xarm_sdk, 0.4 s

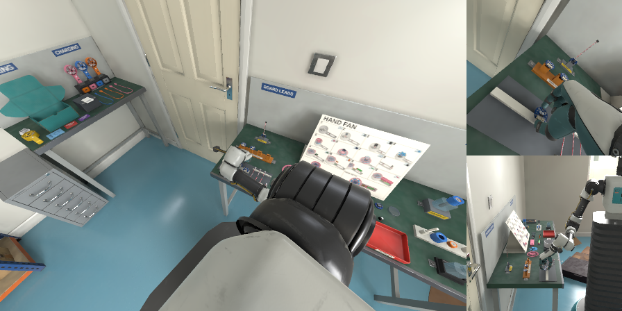R 342 -449 833, -1 2 -100, 28 -96 -2, 14, tips 15 27 124, 15 68 125, 6 43 71, -10 40 63, -21 39 57. Base. Head -48 52. Camera 41 -60 1540, 41 -46 -79, -74 -67 0
arm.set_servo_cartesian([341.9, -448.7, 832.8, -178.6, 0.2, 16.5])
arm.set_gripper_position(121)
arm.move_thumb(14.9, 27.3, 124.2)
arm.move_index(15.1, 68.4, 125.5)
arm.move_middle(6.5, 43.4, 70.5)
arm.move_ring(-9.7, 40.2, 62.7)
arm.move_little(-21.3, 39.2, 56.7)
base.move(0.0, 0.0, 0.0)
head.move(-48.0, 52.0)

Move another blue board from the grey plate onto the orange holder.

arm.set_servo_cartesian([316.3, -509.8, 856.3, -179.7, 0.1, 15.4])
arm.set_gripper_position(93)
arm.move_thumb(14.9, 28.6, 123.8)
arm.move_index(15.3, 66.1, 125.0)
arm.move_middle(6.4, 43.4, 70.9)
arm.move_ring(-9.8, 40.4, 62.9)
arm.move_little(-21.1, 39.2, 56.7)
